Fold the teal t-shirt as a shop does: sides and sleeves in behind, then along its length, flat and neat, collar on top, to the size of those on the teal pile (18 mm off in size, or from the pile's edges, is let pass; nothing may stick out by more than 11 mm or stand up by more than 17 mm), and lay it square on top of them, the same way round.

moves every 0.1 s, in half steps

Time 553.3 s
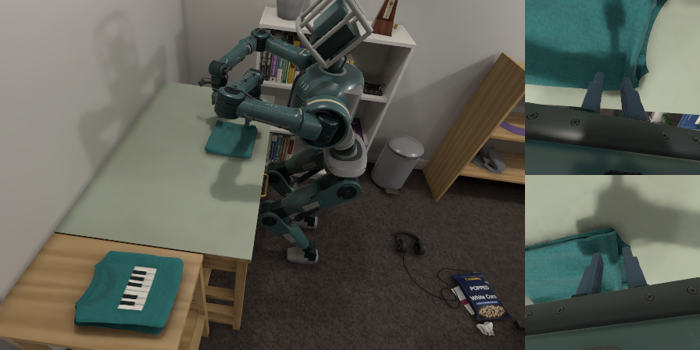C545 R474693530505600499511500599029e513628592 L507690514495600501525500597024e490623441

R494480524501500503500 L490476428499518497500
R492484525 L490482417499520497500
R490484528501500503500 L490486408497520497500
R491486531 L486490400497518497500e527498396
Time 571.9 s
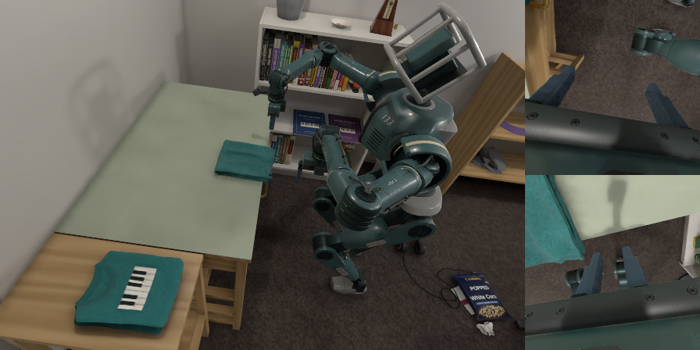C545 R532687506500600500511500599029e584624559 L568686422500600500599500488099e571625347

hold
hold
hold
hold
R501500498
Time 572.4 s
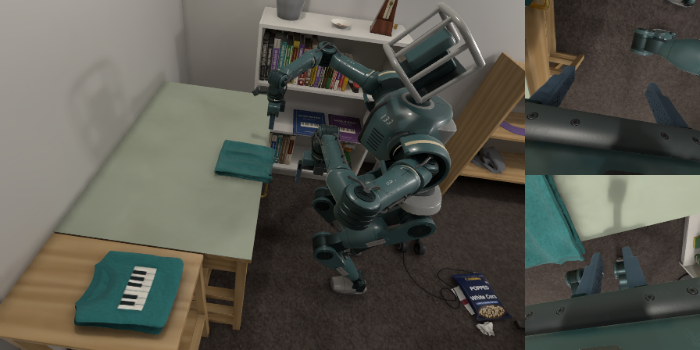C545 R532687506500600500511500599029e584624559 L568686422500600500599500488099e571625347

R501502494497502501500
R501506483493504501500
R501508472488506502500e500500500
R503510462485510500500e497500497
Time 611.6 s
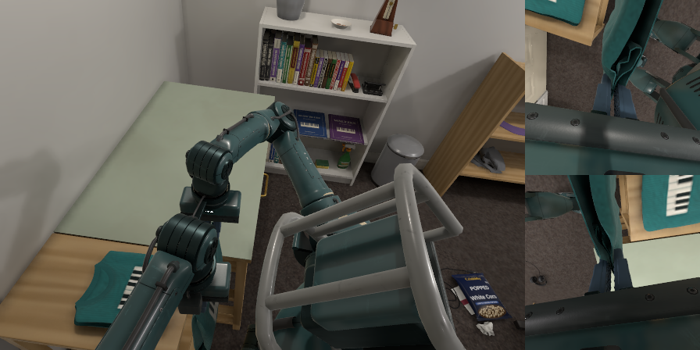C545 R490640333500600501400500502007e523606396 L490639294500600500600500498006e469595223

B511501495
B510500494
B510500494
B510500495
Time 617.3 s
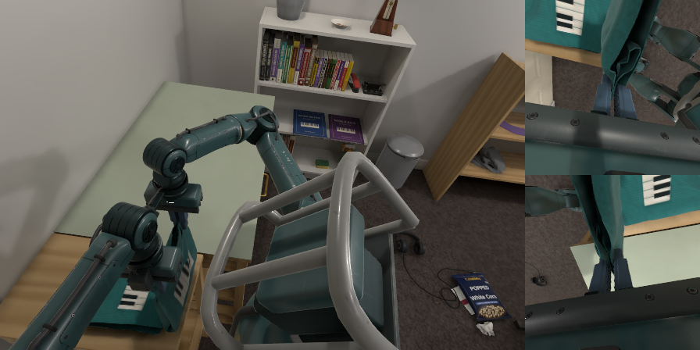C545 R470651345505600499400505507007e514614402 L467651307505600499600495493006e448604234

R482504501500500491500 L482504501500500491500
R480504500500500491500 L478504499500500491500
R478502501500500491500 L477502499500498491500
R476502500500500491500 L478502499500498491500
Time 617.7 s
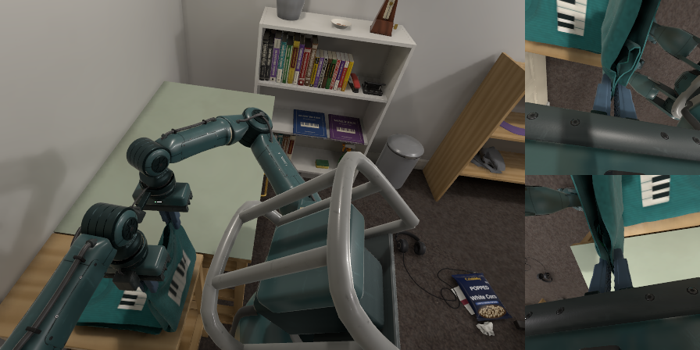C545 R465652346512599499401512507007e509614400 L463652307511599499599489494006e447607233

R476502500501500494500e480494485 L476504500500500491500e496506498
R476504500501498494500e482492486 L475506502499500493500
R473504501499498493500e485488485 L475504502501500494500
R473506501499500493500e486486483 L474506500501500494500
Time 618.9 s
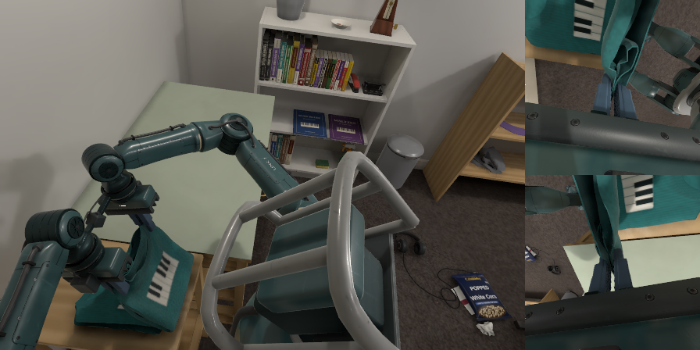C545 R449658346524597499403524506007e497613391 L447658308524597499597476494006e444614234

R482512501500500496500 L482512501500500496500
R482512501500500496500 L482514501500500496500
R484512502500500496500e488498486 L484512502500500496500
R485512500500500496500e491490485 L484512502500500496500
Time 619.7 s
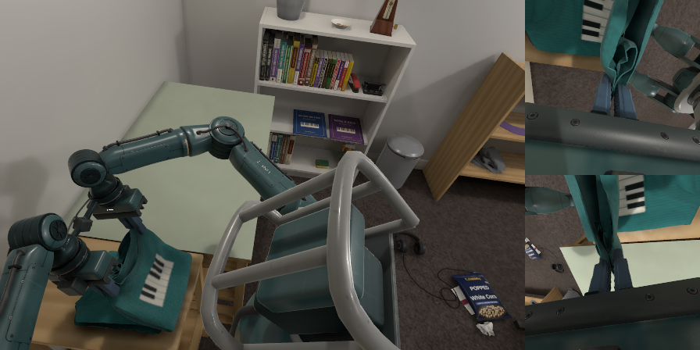C545 R443662347529596498405529506007e492613386 L441662308529596498596471495006e444618236

L500500500
hold
hold
R496500500 L496498500
R491500500501500498500 L491498500501500498500
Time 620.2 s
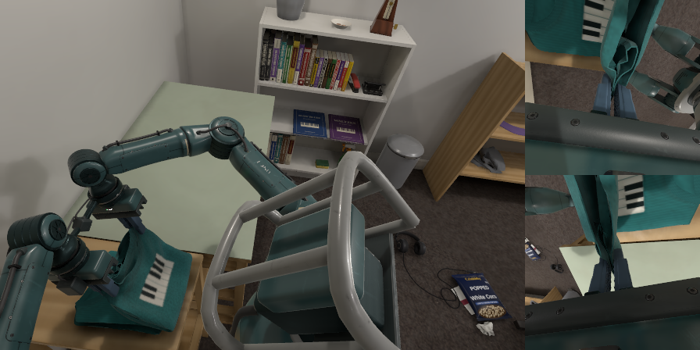C545 R443662347529596498404529506007e492613386 L441662308529596498596471495006e444618236

R489500500 L487500501
R487500501500500496500 L485500500500502496500
R485500500 L485500500
R483500499 L482502501
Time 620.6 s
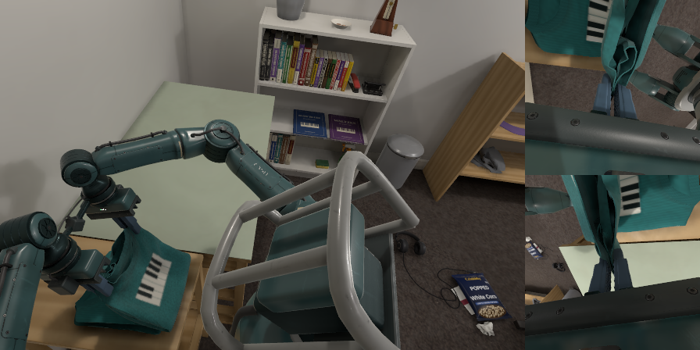C545 R440662347531595498405531506007e490614383 L437662308531595498595469494006e444619238

R482502501501500498500 L482502501499500497500
R482504501 L482504501
R482510501500500496500 L482508501501500498500
R482512501 L481512498501500498500
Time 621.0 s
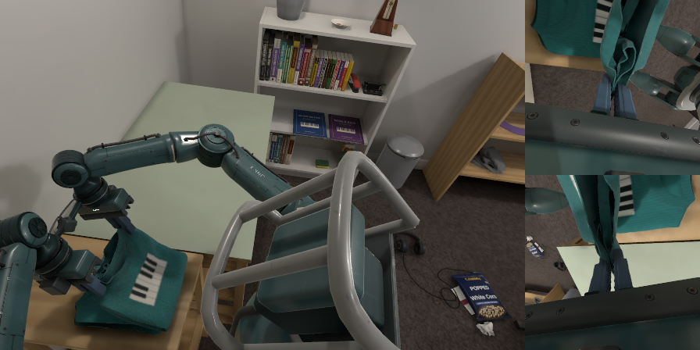C545 R436663347533594498406533506007e487615379 L434663308532595498594468494006e444620240

R482514501 L480514500
R482516501 L482516501499500497500
R482518501 L485518500
R484520502501500498500 L485520500
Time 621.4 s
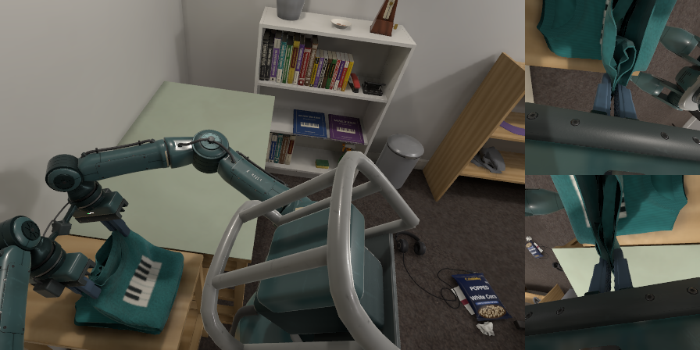C545 R432667347533594498406533506007e484617377 L430667308534594498594466494006e444623242

R487518501 L485518500
R487516499 L487518501
R487514499 L488516502501500498500
R491514500 L491512500
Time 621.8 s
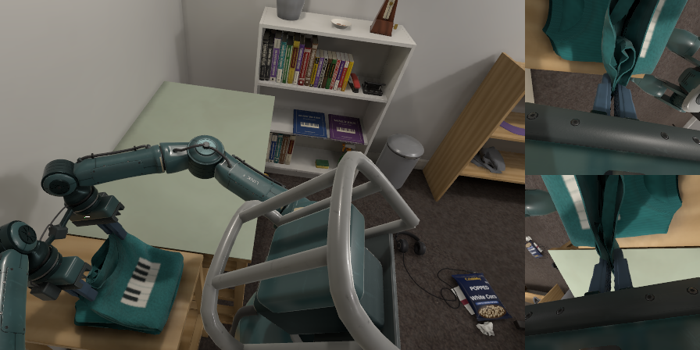C545 R430670347534594498406534506007e482619374 L427670309534594498594466494006e444625243

R495508502 L496506500
hold
L500500500
hold
R501500498499500497500
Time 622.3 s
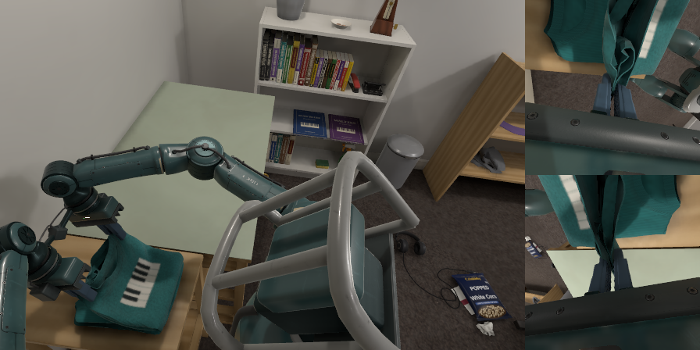C545 R429671347534594498406534506007e481620373 L427671309534594498594466494006e444625244

hold
R500500500
hold
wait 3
R498506499 L500504500
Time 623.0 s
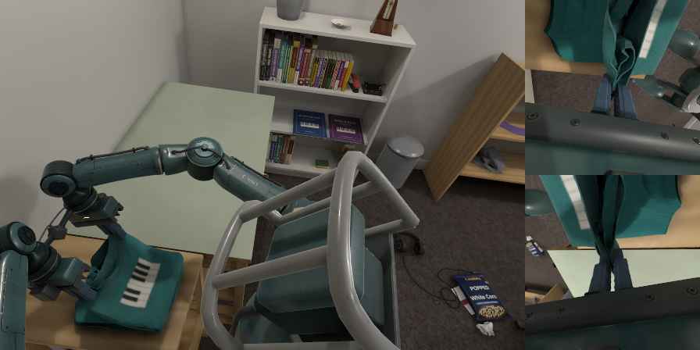C545 R429671347535594498406535506007e481620373 L427671309534594498594466494006e444625244

R496512500 L498510499
R494516499 L494516499e501500503
R491516500e497504492 L492518499
R491518500499500502500e496502494 L493520501
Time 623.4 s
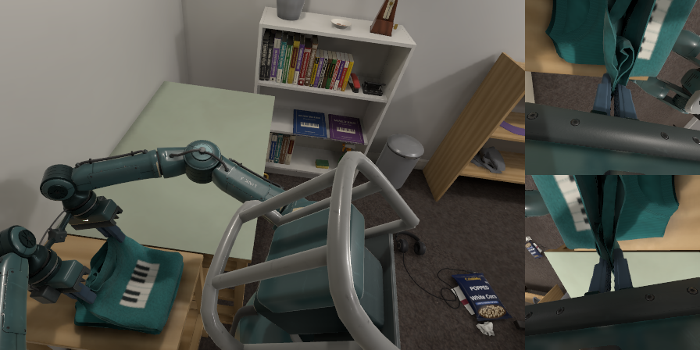C545 R428674347534594498406535506007e480622372 L425674309534594498594466494006e444626244

R491520500 L491522500
R491522500 L491524500
R489524500 L491524500
R489526500 L491524500
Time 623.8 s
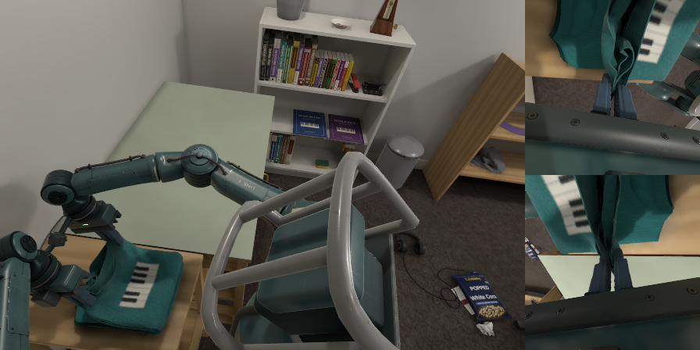C545 R426679347534594498406534506007e479624371 L424679309534594498594466494006e444629245

R491526500 L489526500
R491524500 L491526500
R492526499 L491524500
R491524500 L492522499
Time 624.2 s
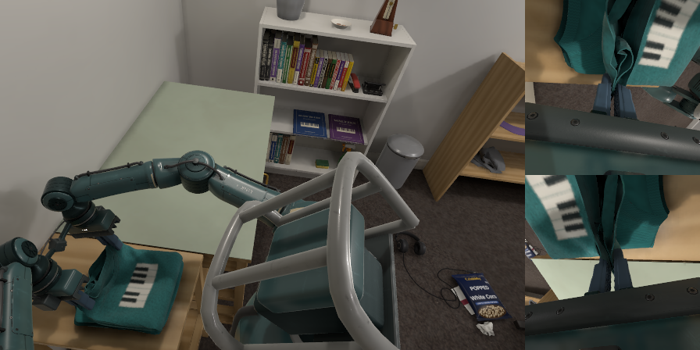C545 R424685347534594498406534506007e478627368 L421685309534594498594466494006e444632247

R491522500 L492522499
R492520499 L491520500
R494520499 L493520501
R495518502 L496518500
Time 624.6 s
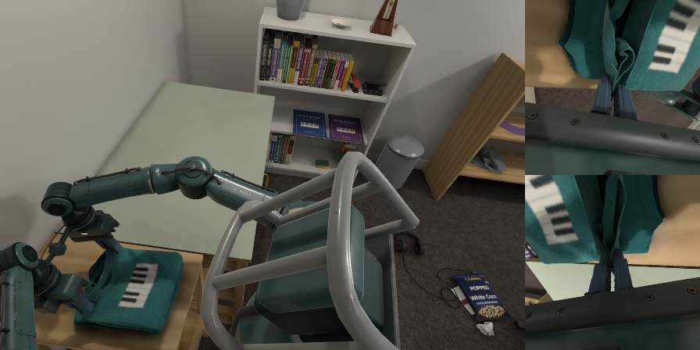C545 R422689347534594498406534506007e476630366 L420689309534594498594466494006e444634248

R496516500 L496516500
R496512500 L496512500
R496510500 L496510500
L498506499
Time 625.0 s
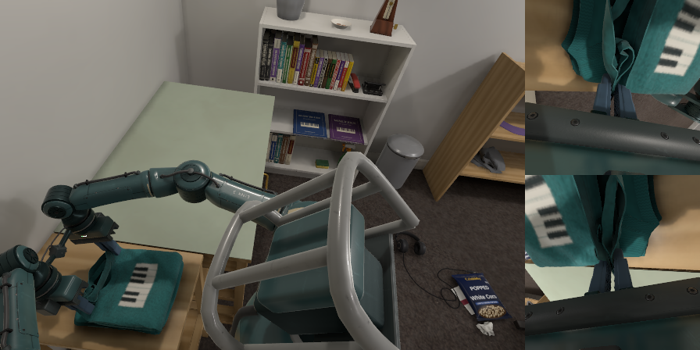C545 R421691347534594498406534506007e476632365 L419691309534594498594466494006e444636249

R500504500
L501502498
hold
R500500500500500500540 L500502500498500499540
R500500500500500500540 L500502500498500499540
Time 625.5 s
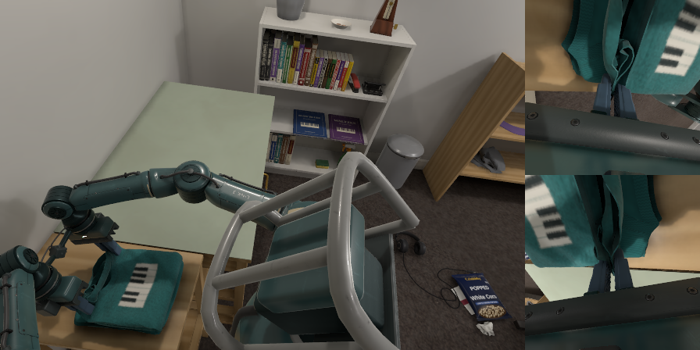C545 R421692347534594498406534506013e476632365 L419692309534594498594466494008e444636249

R500500500500500500540 L500502500500500500540
R500500500500500500540 L500500500500500500540
R500500500500500500540 L500498500500500500540
R500500500500500500540 L500498500500500500540
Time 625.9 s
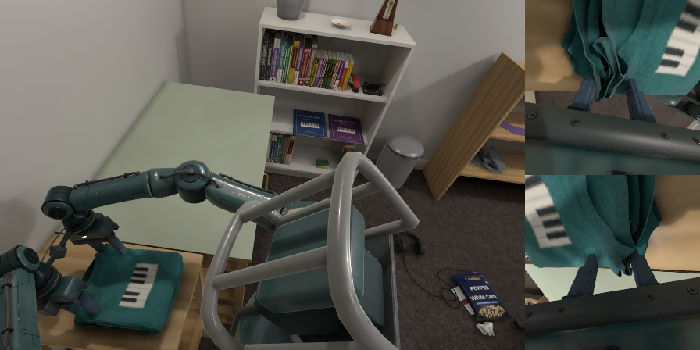C545 R421692347534594498406534506048e476632365 L419692309535594498594465494044e444636250

R500500500500500500540 L500500500500500500540
R500500500500500500540 L500500500500500500540
R500500500500500500534 L500500500500500500537
hold
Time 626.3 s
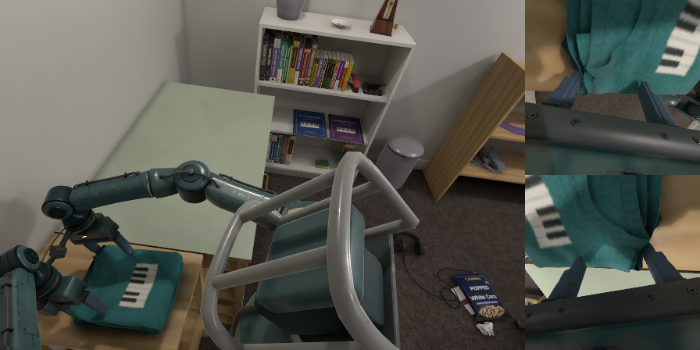C545 R421692347534594498406534506084e476632365 L419692309534594498594465494080e444636249

hold
hold
hold
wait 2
R498500499 L497500501501500503500
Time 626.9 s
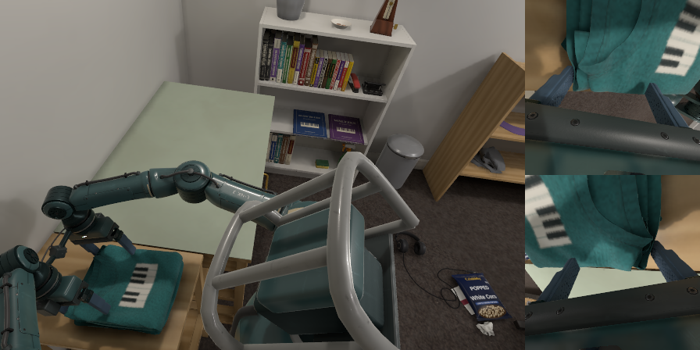C545 R421692347534594498406534506100e476632365 L419692309534594498594465494099e444636249

R496500500501500503500 L496500500
R493500501500500504500 L494500499500500504500
R491500500499500506500 L491500500499500506500
R489500500501500507500 L488500502499500508500
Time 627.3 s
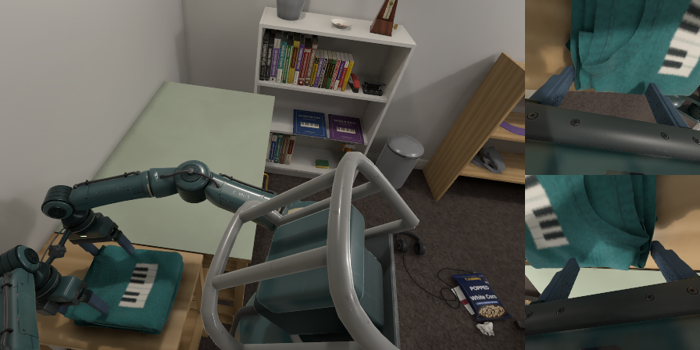C545 R420692347531595498405531506100e476632365 L418692309531595498595469494099e444636249

R488500502501500507500 L487500501500500509500
R487500501500500509500 L487500501500500509500
R487500501500500509500 L487500499500500509500
R487498499500500509500 L487500501500500509500
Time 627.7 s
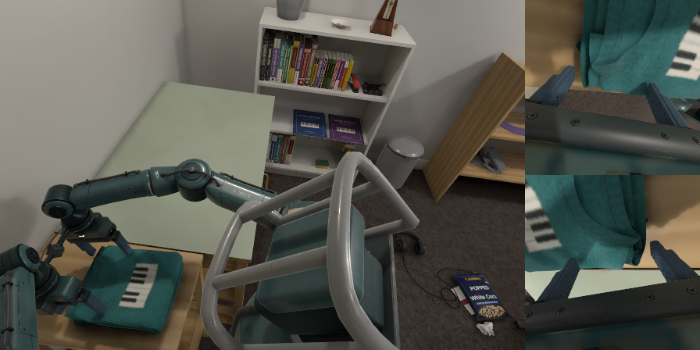C545 R417692348525597499403525506100e476632366 L415692309525597498597475494099e444635248

R487498499500500509500 L487500501500500509500
R487500501500500509500e501490503 L488500502501500507500
R488500502500500509500 L487502501501500507500
R489500500501500507500 L487502499499500508500
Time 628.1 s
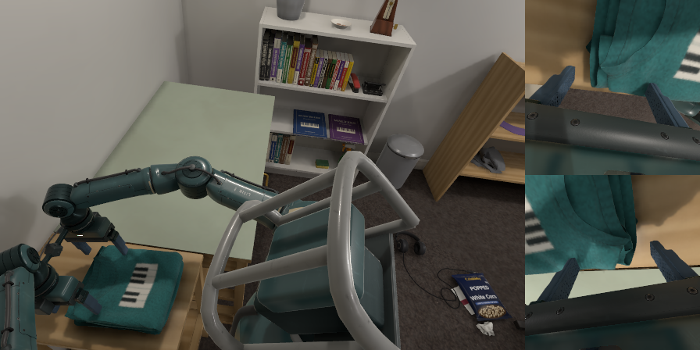C545 R414692348519598499402519506100e477630367 L412692309519598499598481494099e444634248

R489502500499500506500 L489500500499500508500
R491500500499500506500 L491500500499500506500
R493500501500500504500 L491500500500498504500
R494500499501500503500 L495500502501500503500
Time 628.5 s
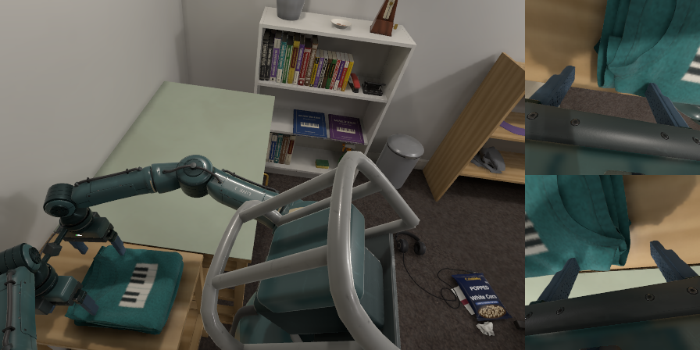C545 R412692348515599499401515506100e477630367 L410692309515599498599485494099e444633248

L497500501501500503500
hold
R501500503
hold
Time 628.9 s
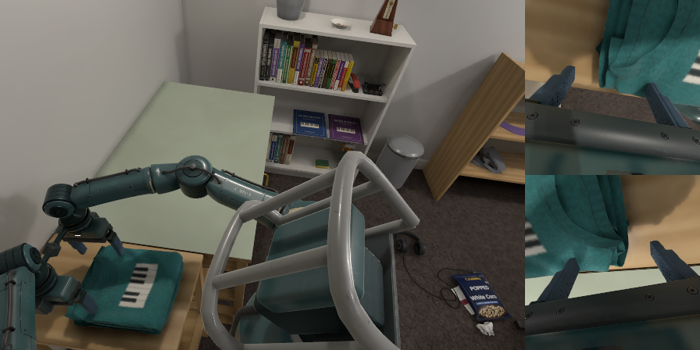C545 R412692348514599500401514506100e477630367 L410692309513599499599486494099e444633247

R500500500499500502500 L500500500499500502500
R496500498499500506500 L497502501500500504500e500492496
R494502499500500509500 L495502502501500507500e499492493
R494502499500500511500 L492502503502500510500e498490495
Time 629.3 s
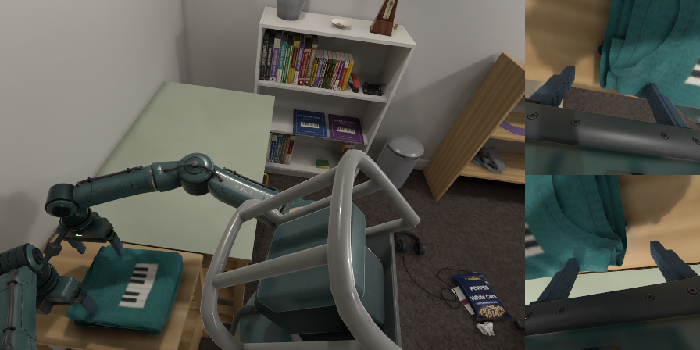C545 R411692348511599500401511506100e477629369 L409692310511599499599489494099e444632247

R492504499500500511500 L492502503502500512500
R491502500501500513500 L492502503501500513500
R489500500501500513500 L492502503501502513500
R491502500501500513500 L492502503501502513500
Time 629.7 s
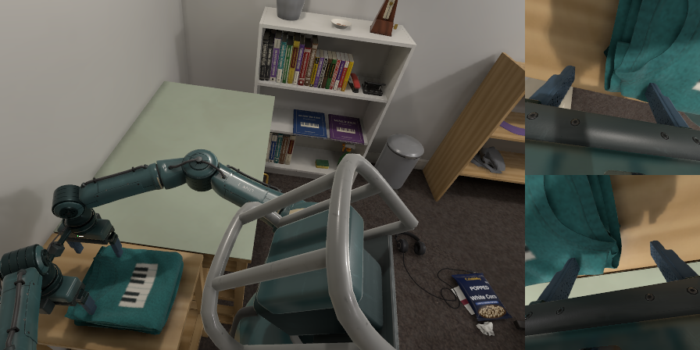C545 R410693348502600500400502506100e479629372 L408693310503600500600497494099e443631245

R491504500501500513500 L490502502501500513500
R493504501501500513500e508492517 L490502502500500511500
R494504499500500511500 L492504503500500509500
R494502499500500509500 L495504502500500509500
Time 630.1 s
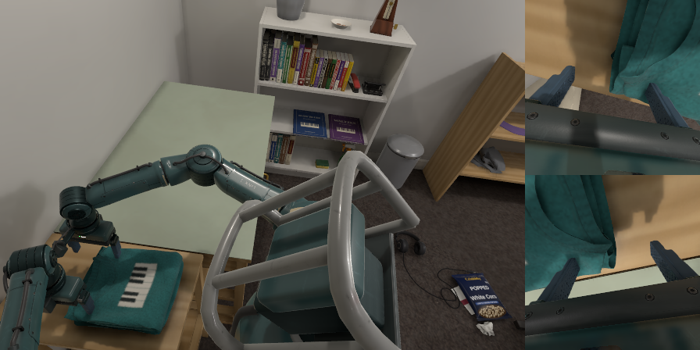C545 R408693348492600500400492506101e481628376 L406693311493600500600507494099e443629244

R496504500499500506500 L496504500501500507500
hold
hold
hold
hold
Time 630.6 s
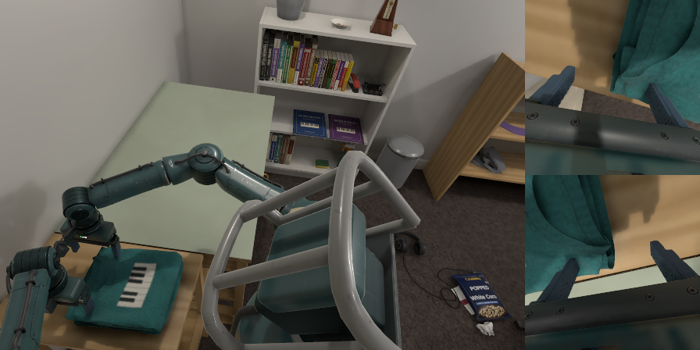C545 R408693348490599500401490506101e482628377 L405693311490600501599510494100e443629243

hold
hold
R498504499
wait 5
L497502501
hold
hold
R496502500
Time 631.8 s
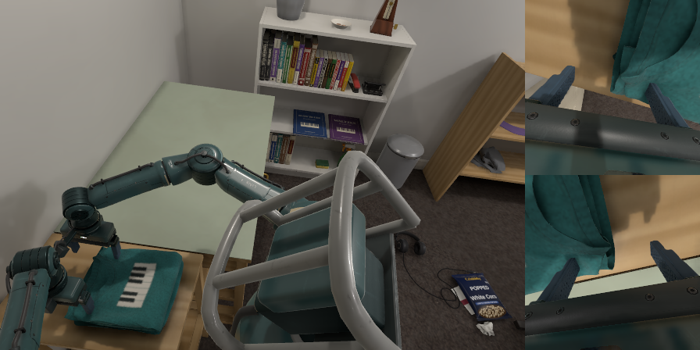C545 R408694348490599500401490506101e482628376 L405693311490600501599510494100e443629243

L496502500
R493502501 L493502501
R493502501 L493502501
R493502501 L493504501
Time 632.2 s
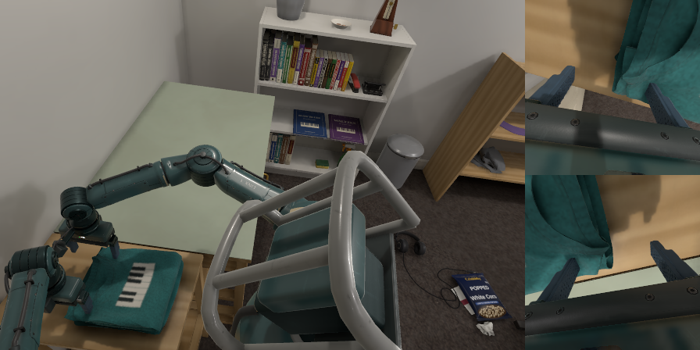C545 R407694348490599500401490506101e481628376 L405693311490600501599510494100e443629244

R493502501 L493502501
R491502500 L491502500
hold
R496502500
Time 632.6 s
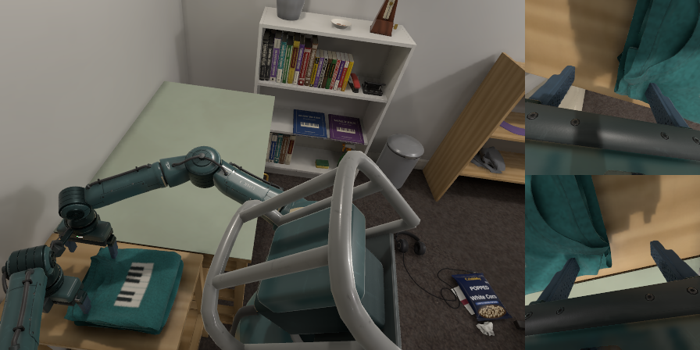C545 R405694348490599500401490506101e481629375 L403693311490600501599510494100e443629244

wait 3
R500502500 L497500501
R502498501 L496496500
R502490501 L498488499
R503480499 L500482500
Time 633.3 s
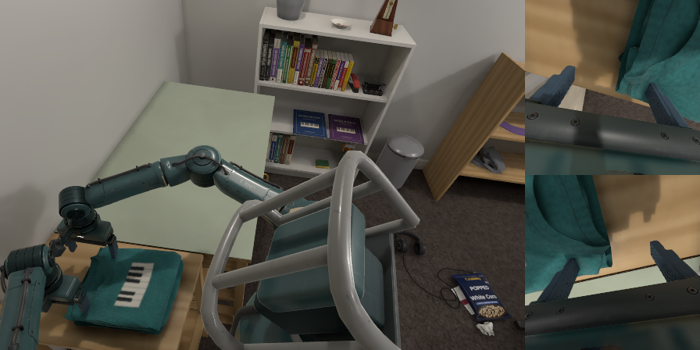C545 R406693348490599500401490506100e481628375 L403692311490600501599510494099e443629244

R501472498 L502474501
R503470499 L504470500
R504472500 L506470501
R508474501 L507474499
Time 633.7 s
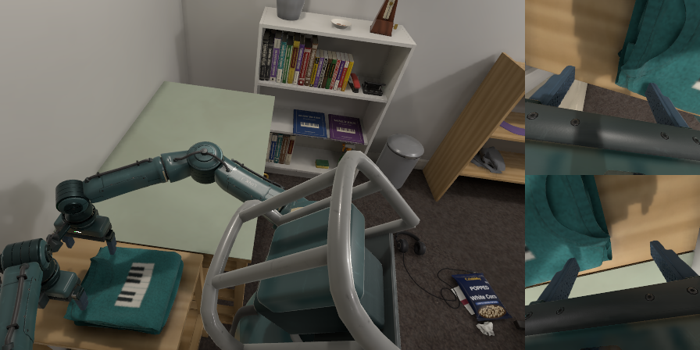C545 R406687348489599500401489506100e482625376 L404686311490599501599510494099e443626244

R513476499 L512476498
R518476499501500498500 L519476497499500497500
R522474501502500496500 L523478497
R525476502500500496500 L528478497499500497500
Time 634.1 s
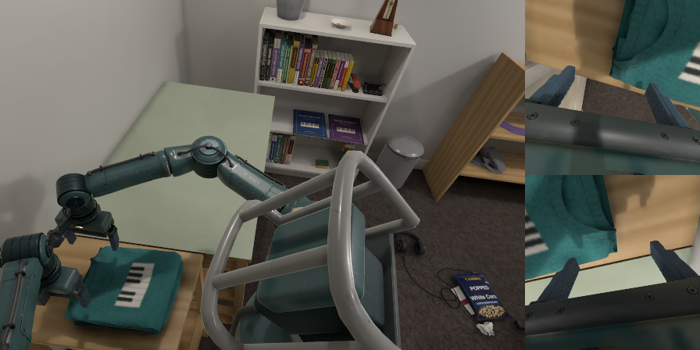C545 R410681348490600501401490506100e484622378 L407681310491600500599509494099e443623242

R532476501500500496500 L533476495500500496500
R537474501500500496500e519476517 L537474494500500496500e501478483
R540472502500500496500 L540474493500500496500e503476484
R542472503501502494500 L542472494500500496500
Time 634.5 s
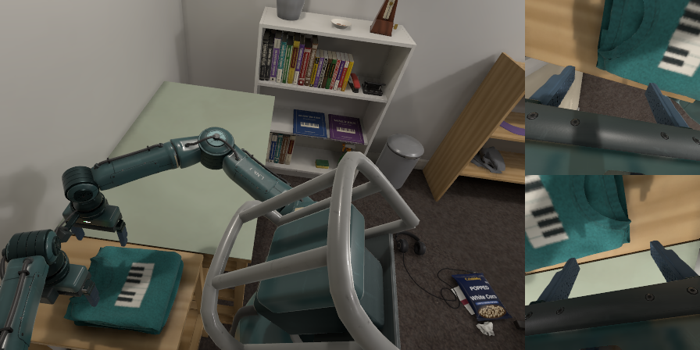C545 R417676348493600501400493506100e488618382 L415676309493600500600507494099e444619238

R545468502 L544470493501500494500
R546468500500500496500 L544468493
R546468500500500496500 L544468493500498496500
R545468502500500496500 L545468496500500496500
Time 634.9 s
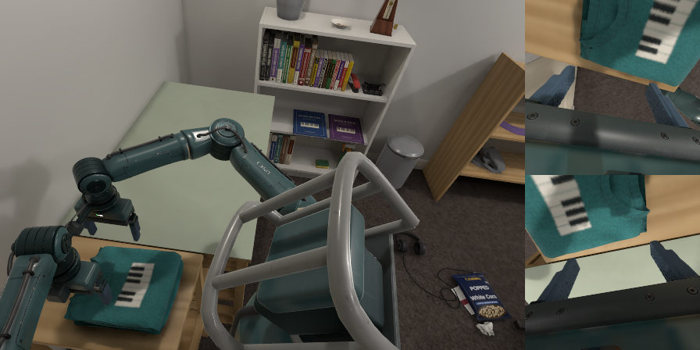C545 R426670348496600501400496507100e493614387 L423670308496600500600504494099e444615234

R542468503500500496500 L542470494500500496500
R539472501 L539472495500500496500
R532476501499500497500 L533474495e506480492
R528480501499500497500 L528478497499500497500e506480496
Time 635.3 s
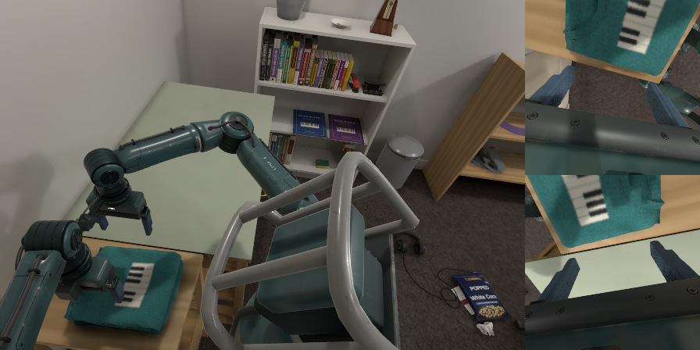C545 R435663348498600500400498507100e498612391 L433663306499600500600501494099e445611232

R517488501 L516488498
R506496501
hold
L500500500
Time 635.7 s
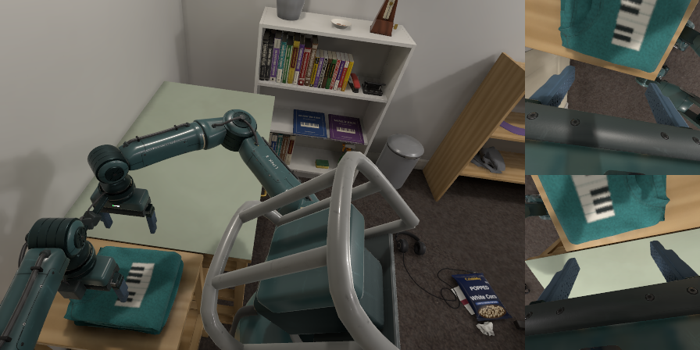C545 R438661349499600500400499507100e499611392 L435661306499600500600501494099e446610232

R501500498501500498460 L502500501500500500460
R511506496500500500460 L512506498500500500460
R521512492498500499460e511498509 L520512498503500499460
R529516489498500499460 L529518497503500499460
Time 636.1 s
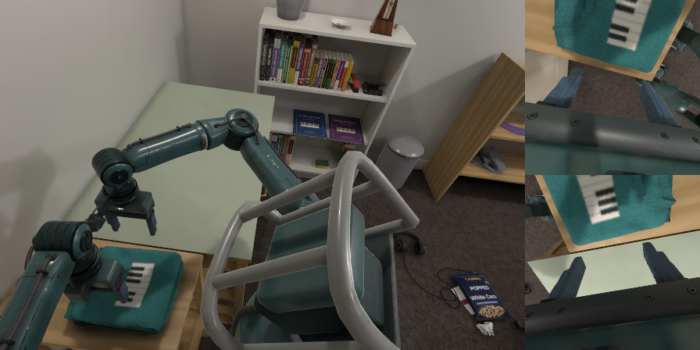C545 R441663347500600499400500507077e500611393 L438663306500600501600500494075e445610231

R532518486498500499460 L535520495503500499460
R535522485496500500460 L537522496503500499460
R536524483496500500460 L539522495503500499460
R538528482496498498460 L539526495504502500460
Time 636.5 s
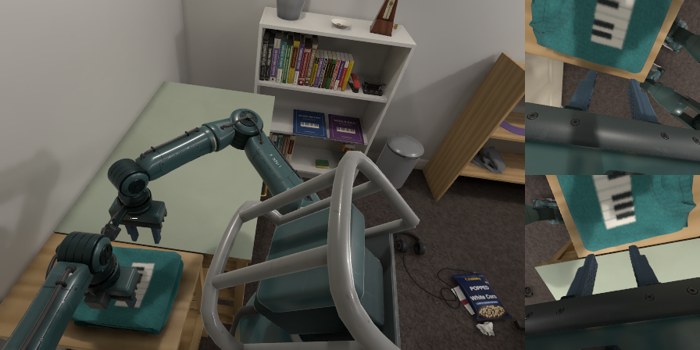C545 R448668344500600497400500506041e503613396 L446668305500600503600500494039e445612228

R539530480496498498461 L539530495505502498462
R538532482496500500500 L539532495505500498500
R535534480496500500500e512508512 L537534496e499508493
R532536481496500500500 L532536496504500500500e498508495
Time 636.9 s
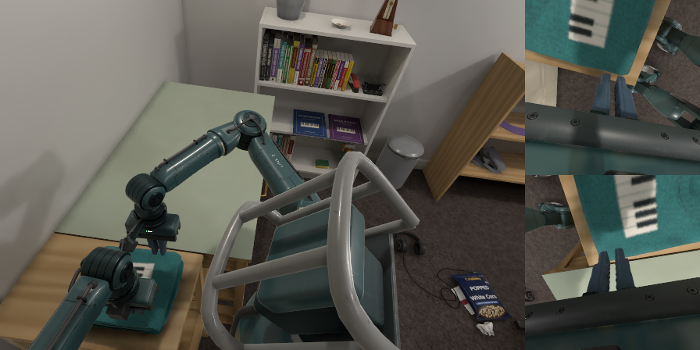C545 R456675339500600494400500506005e506615399 L454675304501600506600500494003e444615226

R530536480494500499500 L529536497505500498500e497512492
R525536482 L525536498505500498500
R520536485496500500500 L518538499504500500500
R514534487 L514534497
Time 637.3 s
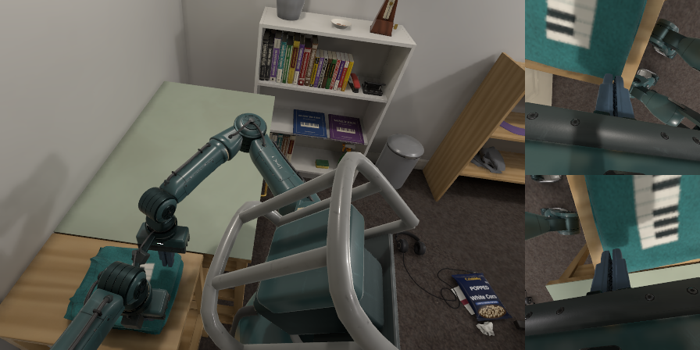C545 R461682336499600491400500506003e507619400 L459683303501600510600499494002e443618225

R513532490497500501500 L512530498503500499500
R507528494497500501500 L507528499
R503524497 L504524500
R501520498 L500520500
